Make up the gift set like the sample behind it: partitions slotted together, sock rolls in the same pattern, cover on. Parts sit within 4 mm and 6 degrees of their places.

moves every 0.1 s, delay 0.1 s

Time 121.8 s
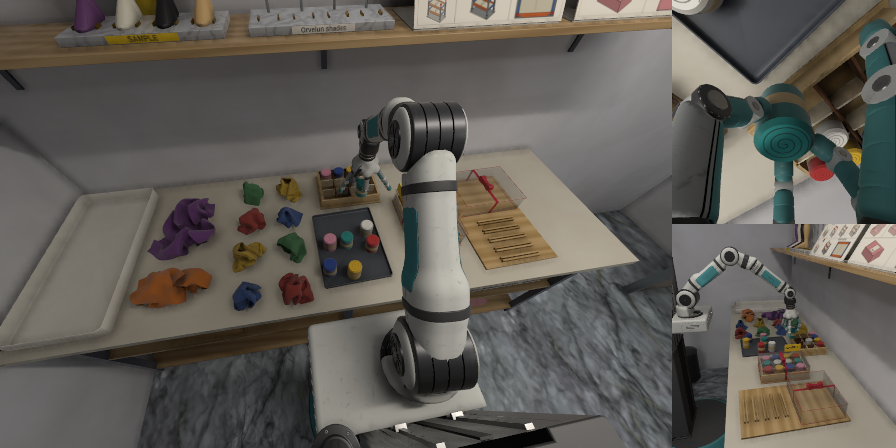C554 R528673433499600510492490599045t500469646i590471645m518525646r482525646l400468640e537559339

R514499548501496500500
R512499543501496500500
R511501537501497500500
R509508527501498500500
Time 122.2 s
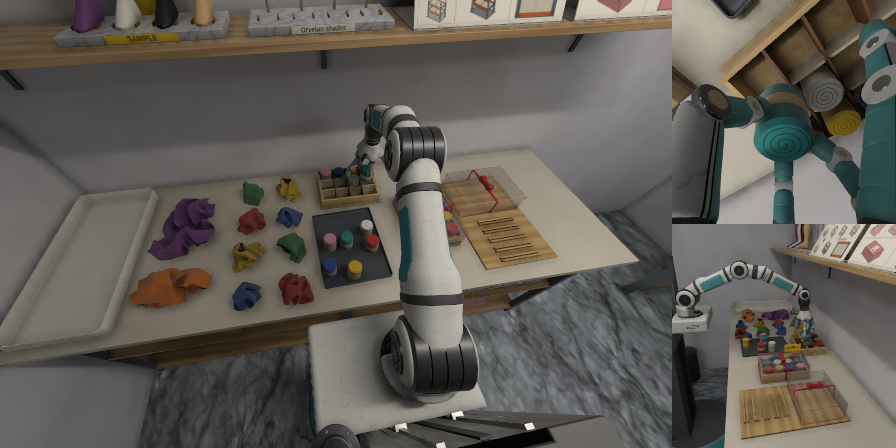C554 R533673454498600509486490599045t500469646i590471646m518525646r482525646l400468640e539577351

R505512517
R502507507501499500500
hold
hold
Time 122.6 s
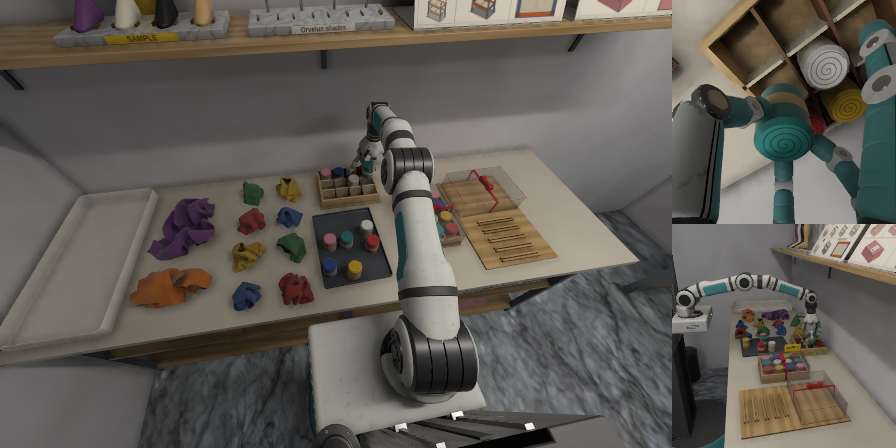C554 R536677462498600510484490598045t500469646i590471646m518525646r482525646l400468640e540592356

hold
hold
hold
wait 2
R500509499
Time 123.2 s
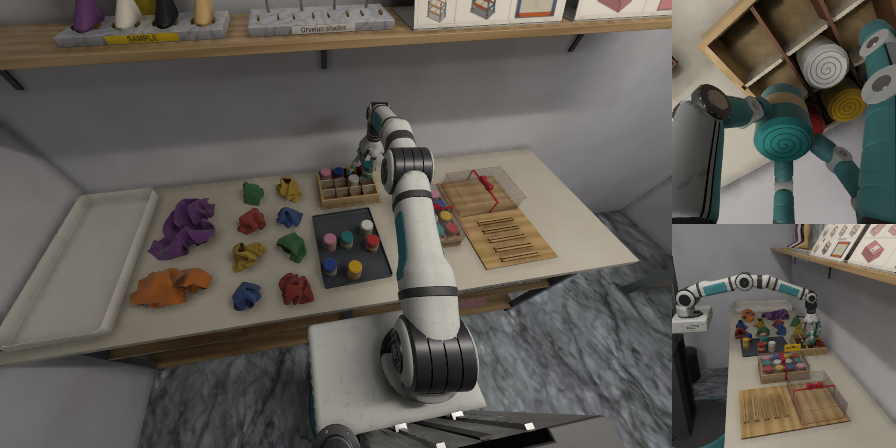C554 R536677462498599510483490598045t500469646i590471646m518525646r482525646l400468640e540591356

R500521499i501500499m496492498
R501530499
R501531499
R501529498i499500500m495493497
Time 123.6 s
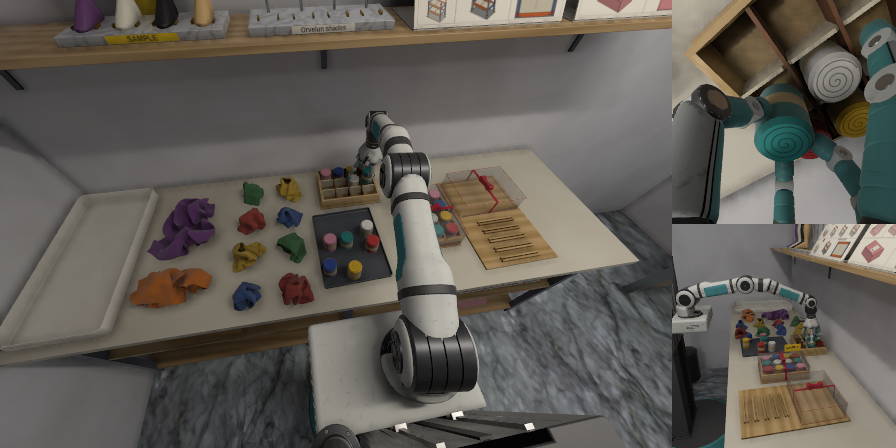C554 R536687462498599510483490598045t500469646i590471645m519524647r482525646l400468640e540595357

R500523498t500508497m496494497r503495497
R500513499t500503499i500500501m499498499r501498499
R501505499t500499500i501500500m500501500r500501500
hold
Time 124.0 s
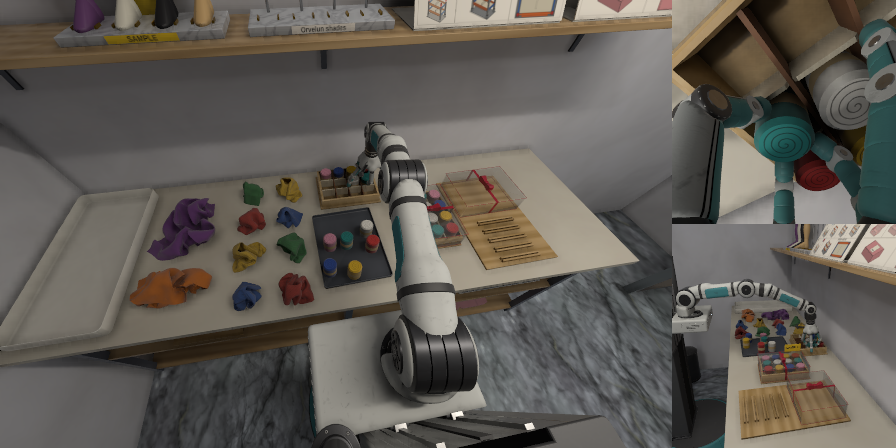C554 R536695462498599510483490598046t500469646i590471645m519525647r482525646l400468640e540601358

Rt500499500m501501500r500501500
Rt500499500r499501500
Rt500497500m502502500r498502500
Rt500497500m502503500r498503500
R500493498i507498496m502503500l496499497
R500479498i513496492r498502500l493498495
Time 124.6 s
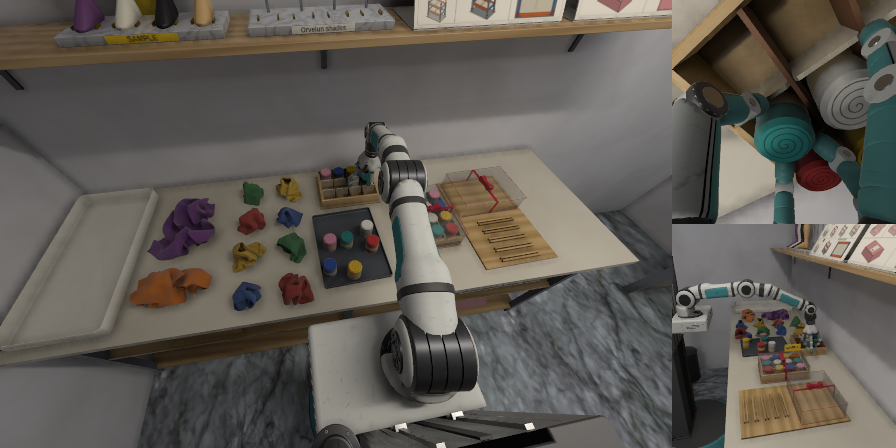C554 R536696462498599510483490598053t500465646i590471645m521527647r480528646l400468640e540602359

R498471493501501500500t500499501i517494489m500502500l490497492
R495474481500503500500i514495490l492497493
R492480470500504500500t500499500i510497492l496498496
R489487460500505500500i506498495l496499496
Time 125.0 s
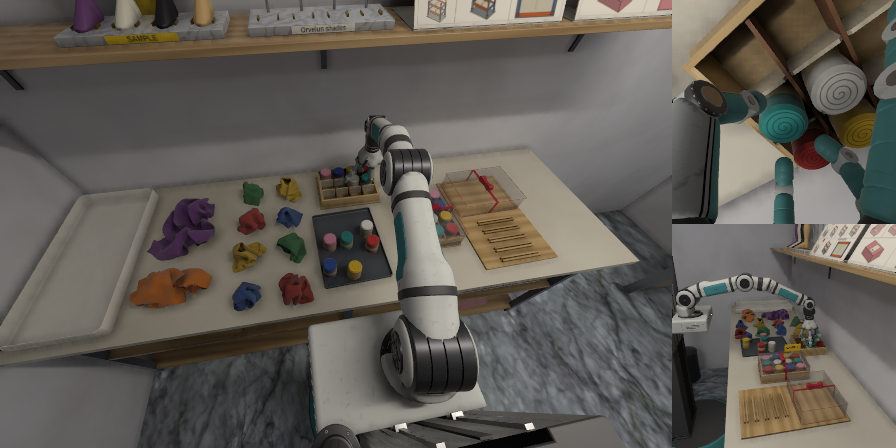C554 R535687459498599511485489598057t500464647i606465635m522530647r479530646l391465633e539590356

R486495452500505500500l496499496
R485500448499506500500l497499498
R484501446499507500500
R484501446499507500500i501500499l497499497
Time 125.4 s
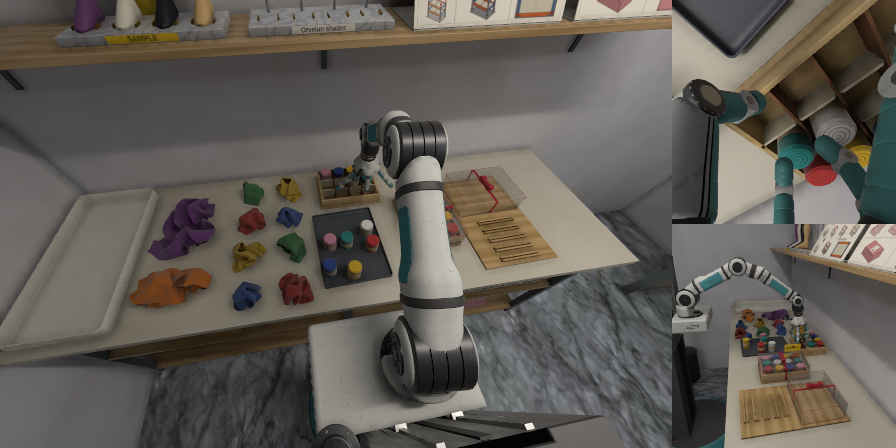C554 R529684440499599511493489599058t500463646i612464630m522530647r478530646l390465632e537569346

R484500445499506500500
R484500445499506500500
R484501445499507500500i502499498
R485501446499507500500
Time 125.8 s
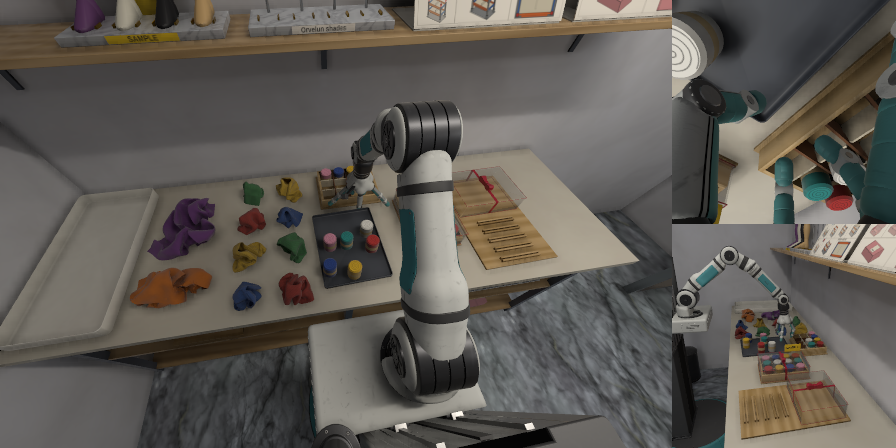C554 R522684418501599511503489599058t500463646i611464631m522530647r478530646l388464630e533554335

R485501446499506500500
R485501447500506501500
R485501447500507501500
R488505457499505500500
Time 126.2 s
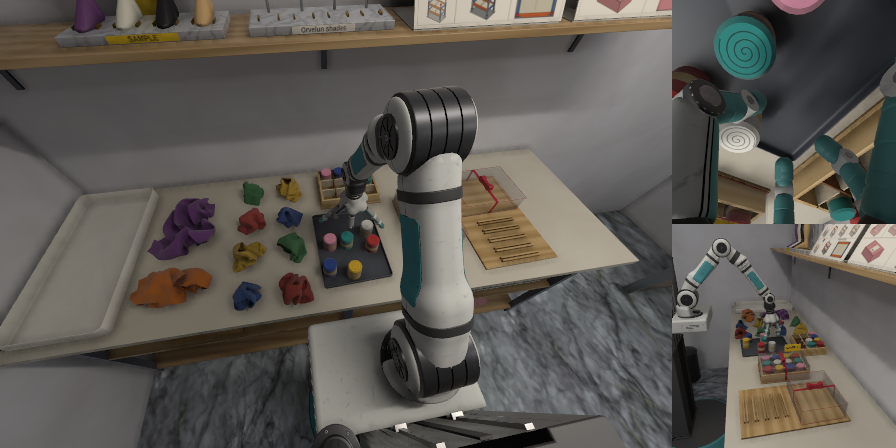C554 R515685395501599511512489599058t500463646i613463629m522530647r478530646l388464630e530545324

R492511471499503500500
R496511486
hold
hold
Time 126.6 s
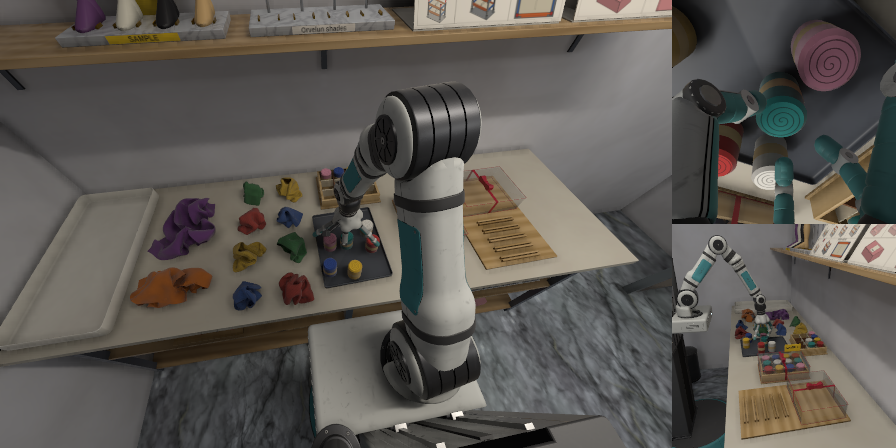C554 R511689382502599511518489598058t500463646i613463629m522530647r478530646l388464630e528543320

hold
hold
R501499499
R501501499
R501508499
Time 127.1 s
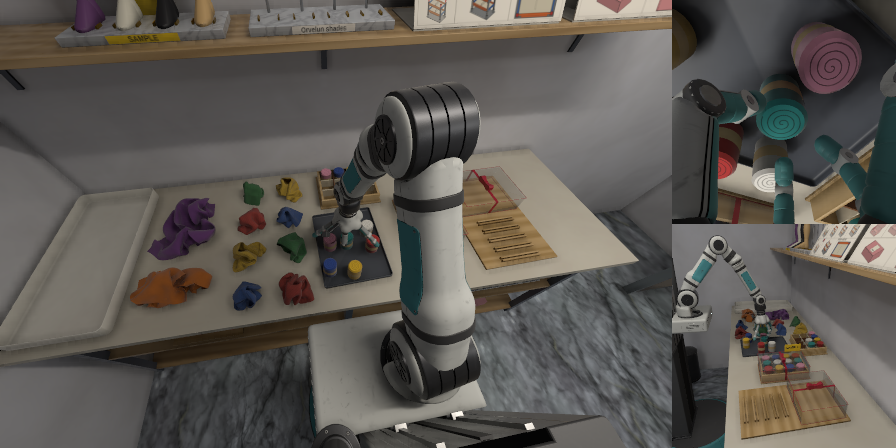C554 R511689382502599510518490598058t500463646i613463629m522530647r478530646l388464630e528543320

R501514499t500502500m498497499r501499500
R501515500500501500500t500504500m497495499r502497500
R501513500t500504500m497496500
Rt500504500m498497500r502497500
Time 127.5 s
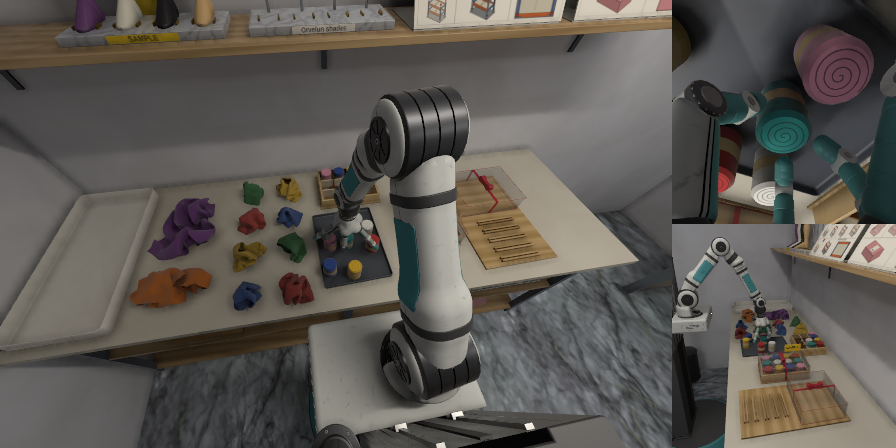C554 R511694382502599510518490598054t500465646i613463629m520528646r479529646l388464630e526545323

R502501499t500504500m498497500r502497500
Rt500504500m498497500r502497500
R501499499t500499500m500501500r500499500
Rt500504498i499500501m498497498r501498499l501500500
